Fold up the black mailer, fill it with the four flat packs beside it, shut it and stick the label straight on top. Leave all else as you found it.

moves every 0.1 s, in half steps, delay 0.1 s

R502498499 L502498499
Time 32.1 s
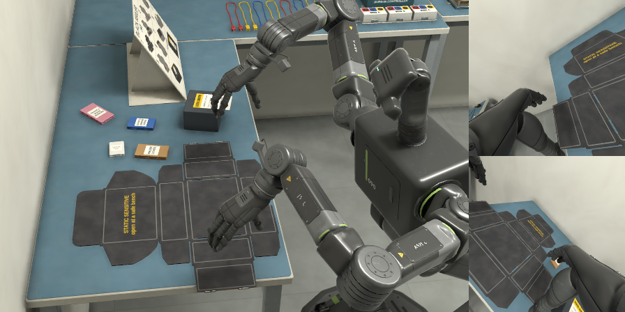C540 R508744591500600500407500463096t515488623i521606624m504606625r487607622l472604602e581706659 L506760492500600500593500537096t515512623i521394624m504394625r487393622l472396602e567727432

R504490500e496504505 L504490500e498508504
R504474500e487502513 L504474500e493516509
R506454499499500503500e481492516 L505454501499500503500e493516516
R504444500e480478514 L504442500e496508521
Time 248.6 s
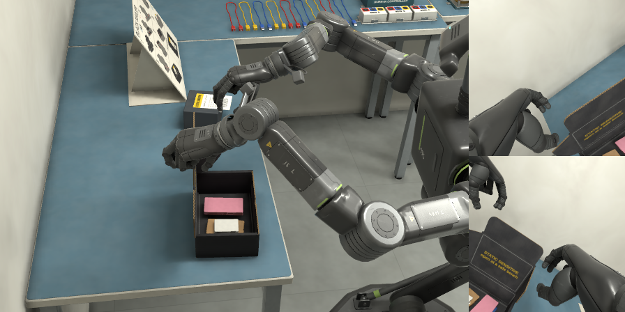C540 R501723563458589485410456492030t516525624i524570625m507569625r490540566l479539559e571710641 L481715500483596521598519495050t515486624i524421625m507421625r490460565l478460558e570712445

R456454414514508476500t499493502i500502501m500504501r500500501l500500501 L513586439
R448470415509508481500t499488503 L517598458
R440482414504508484500l500500501 L517602467
R439504420502506487500i500501500 L516598472e531550466
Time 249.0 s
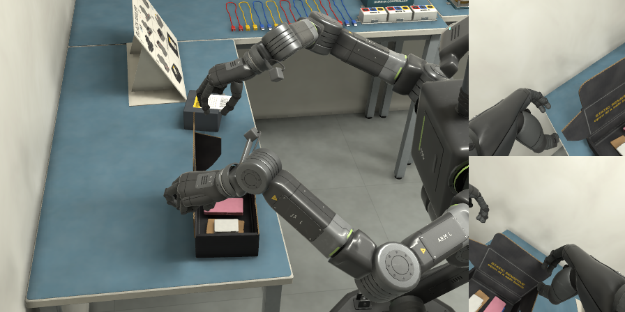C540 R492712545477597498403477493029t515525624i523569626m506569625r490540566l478539559e562698614 L482732484482594528598520492050t515486624i524421625m507421625r490460566l479461560e576725432

R445530430500506488500 L514586476e529538471
R460552452 L512568481
R479568480499504498500 L511550487
R493566500e489534509 L506530494
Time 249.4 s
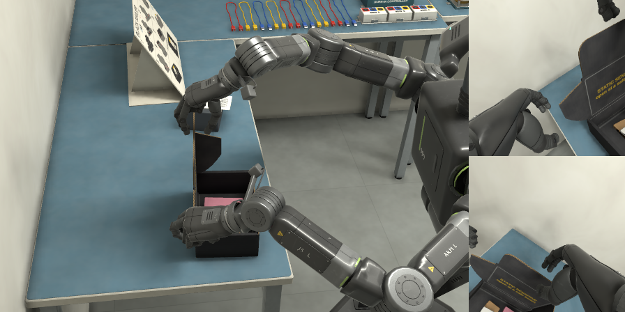C540 R482716530487599500401487496032t515523625i523570626m506570625r490540566l479539560e560698591 L485750478482594528598520492050t515486624i524421625m507421625r490460566l479461560e583733426

R500554507e490526518 L504512500
R500534504e495516508
hold
hold
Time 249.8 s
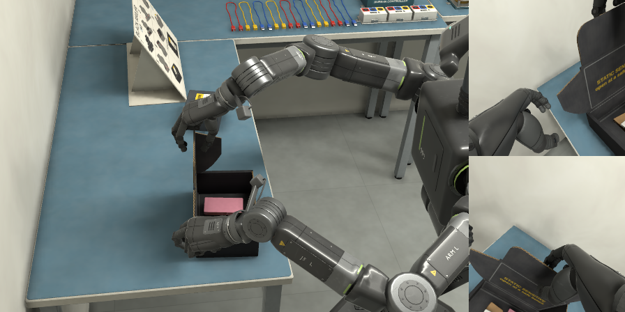C540 R481727530486599500401486497032t515523625i523570626m506570625r490540565l479539560e558703593 L485754477483594528598520492050t515486624i524421625m507421625r490460566l479461560e584735425

hold
R501510502t500506500i500494500m500495500
hold
Rt500506500i500494500m500495500
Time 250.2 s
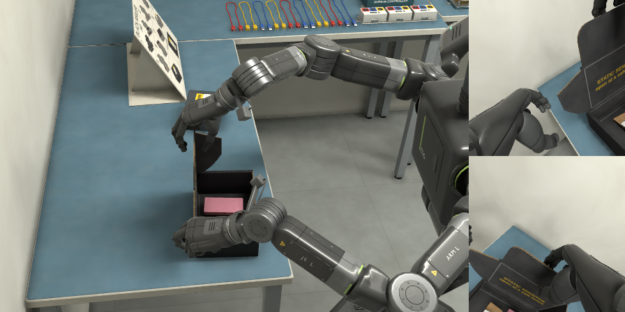C540 R481727530485599500401485497030t515524625i523569626m506569625r490540564l479539560e558703593 L485754477482594528598520492050t515486624i524421625m507421625r490460566l479461560e584735425

Rt500505500i500494500m500495500
Rt500504500i500494500m500495500
Rt500505500i500494500m500495500
Rt500505500i500494500m500495500
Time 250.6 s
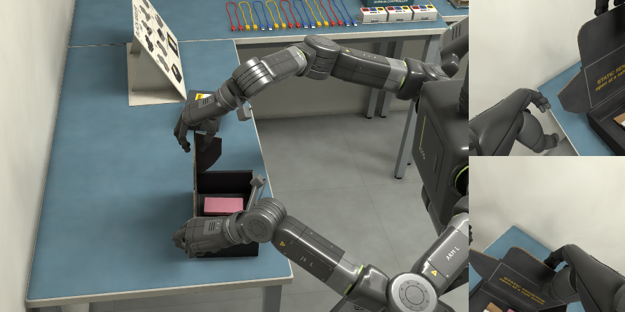C540 R481727530485599500401485497015t515531625i524561626m506562625r490540564l479539560e558703593 L485754477482594528598520492050t515486624i524421625m507421625r490460566l479461560e584735425

Rt500505500i500494500m500495500
Rt500505500i500493500m500495500
Rt500505500m500495500
Rt500505500i500496499m500495500
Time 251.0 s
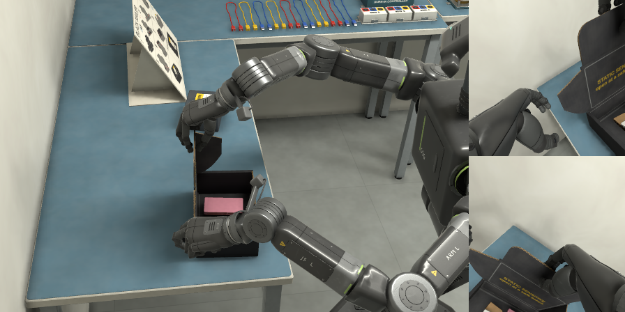C540 R481727530485599500401485497003t515537625i524554626m506556625r490540564l479539560e558703593 L485754477482594528598520492050t515486624i524421625m507421625r490460566l479461560e584735425

Rt500507498i499494498m500498499
Rt502520491i497487495m499492495r500500499l500501498
Rt504532483i495482491m499487491r500500497l501500497
R503512501t505535481i494480491m499485491l501501497
